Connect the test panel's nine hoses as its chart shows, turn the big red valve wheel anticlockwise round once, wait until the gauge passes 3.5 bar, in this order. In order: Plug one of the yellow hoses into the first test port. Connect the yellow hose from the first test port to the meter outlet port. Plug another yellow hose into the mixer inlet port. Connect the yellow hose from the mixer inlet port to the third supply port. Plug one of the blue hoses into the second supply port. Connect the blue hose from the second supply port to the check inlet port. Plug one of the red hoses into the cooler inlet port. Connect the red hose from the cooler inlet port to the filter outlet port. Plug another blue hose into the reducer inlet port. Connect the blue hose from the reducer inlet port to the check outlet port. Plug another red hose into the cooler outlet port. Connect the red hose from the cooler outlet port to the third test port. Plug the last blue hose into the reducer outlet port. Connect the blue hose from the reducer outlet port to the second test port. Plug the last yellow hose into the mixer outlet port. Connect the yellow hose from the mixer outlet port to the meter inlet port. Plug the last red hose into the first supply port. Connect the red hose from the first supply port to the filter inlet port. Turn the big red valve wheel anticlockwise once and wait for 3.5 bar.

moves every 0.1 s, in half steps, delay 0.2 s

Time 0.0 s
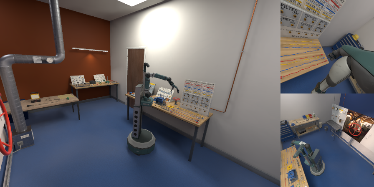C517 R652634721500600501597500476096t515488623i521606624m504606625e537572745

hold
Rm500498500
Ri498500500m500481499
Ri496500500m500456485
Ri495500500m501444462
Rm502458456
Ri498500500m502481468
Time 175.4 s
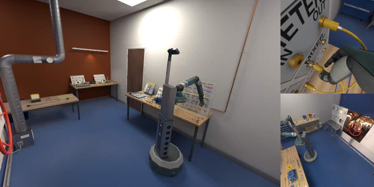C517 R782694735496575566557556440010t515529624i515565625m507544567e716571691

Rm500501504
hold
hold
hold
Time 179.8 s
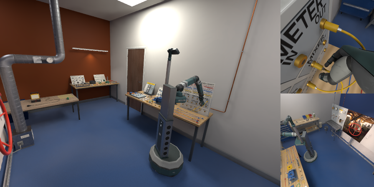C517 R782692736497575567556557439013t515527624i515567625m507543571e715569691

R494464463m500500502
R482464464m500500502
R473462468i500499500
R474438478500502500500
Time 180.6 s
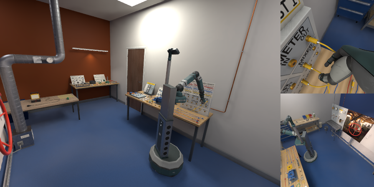C517 R776673725499575566556555438014t515526624i515567626m506543574e707550683

R431530537496466490500
R416560547495458485500
R410562550494454483500
R407562547494454483500
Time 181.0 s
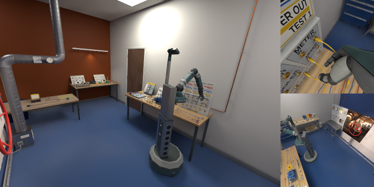C517 R767664728493577564566551446014t515526624i515567626m506543574e700542682

R407560547495454482500
R408560550495454482500
R408560550495454482500
R406560548497454480500
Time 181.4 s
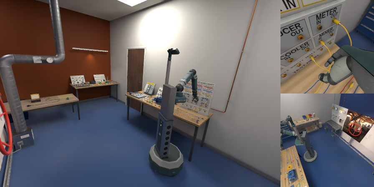C517 R747678738482581556587539471014t515526624i515567626m506543574e699547691

R406560548497454480500
R405560550497452480500
R403560551498452479500
R405560550498452479500
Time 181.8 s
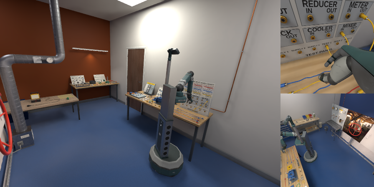C517 R727691747476586546597525504014t515526624i515567626m506543574e697555704

R405560547498452479500
R410562544500456480500
R424564538501462482500
R451564525501476490500
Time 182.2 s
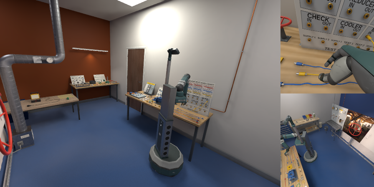C517 R707705757475591535592510539014t515526624i515567626m506543574e690568718

R476560513501490496500
R492548506501496499500
R497532503
R499514501
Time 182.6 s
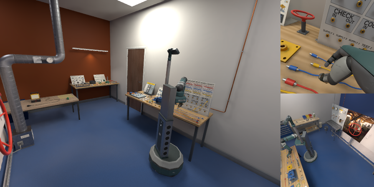C517 R696719762477593530583502556014t515526624i515567626m506543574e686583726

hold
hold
R504508510
R510516521
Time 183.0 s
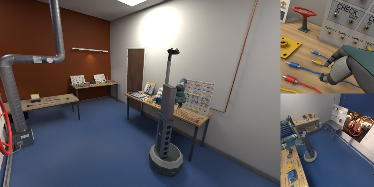C517 R696723762478593530582502557014t515526624i515567626m506543574e686587727

R515522531499498499500
R516526538
R519528541499498499500
R519530541499498499500
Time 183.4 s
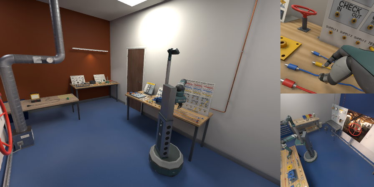C517 R697726766477593530582502557014t515526624i515567626m506543574e686590728

R515530531
R509530517
R506524506
R503516500
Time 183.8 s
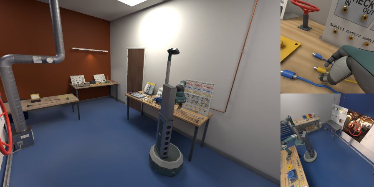C517 R701733775477593528581502558014t515526624i515567626m506543574e685597729

R501508499
hold
hold
Rt500504500i500495500
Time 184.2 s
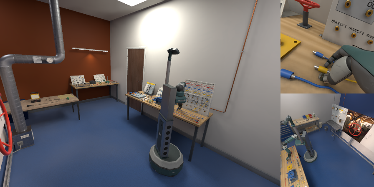C517 R702737776478593529581501558014t515526624i516567626m506543574e685602729

hold
Rt500504500i500494500
Rt500504500i500493499
Ri501493499
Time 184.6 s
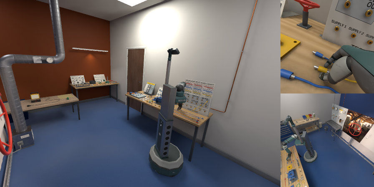C517 R702737776478593529581501558009t515529624i516564626m506543574e686602729

Rt500503500i501494500
Ri500497499
Rt501510497i501490496m500500498
Rt502517494i503484493m500500497
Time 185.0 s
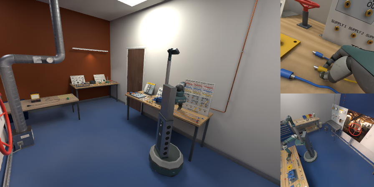C517 R702737776478593529581501558005t515531625i516559626m506543574e686602729

Rt502519493i503483493
Rt501517495i502485495m500500497
Rt501510497i501491497m500500497
Rt500508498i501493498m500500497
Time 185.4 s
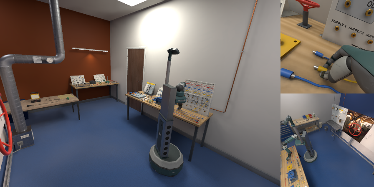C517 R702737775477593529581502558003t516533624i516558625m506543571e686602729

Rt501510497i502490497m500500497
Rt501508498i501492498m500500497
R500500500t501510497i502490497m500500497
R500496500t501512496i502488495m500500497
R500494500t501510497i502490496m500500497
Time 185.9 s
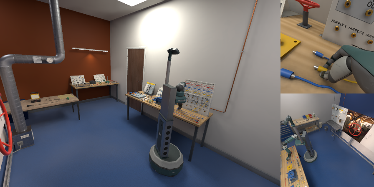C517 R702737776477593529581502558003t515532624i516558626m506544567e685602729

R500486500t501508498i501492498m500501498
R500474500m500501498
R500466500
R500462500i501492497
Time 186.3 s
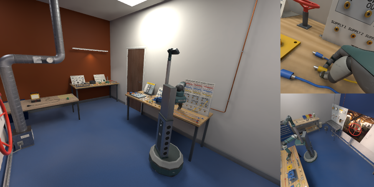C517 R702735776477593529581502558004t515532624i517558625m506544564e685600729

R500470500
R499486501
hold
hold
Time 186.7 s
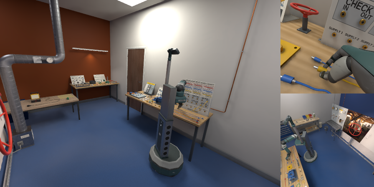C517 R702728775478593529581502558004t516532624i516558626m506545563e685593728

hold
hold
R506496497500504503500
R514492494500510508500
R522488491502518513500
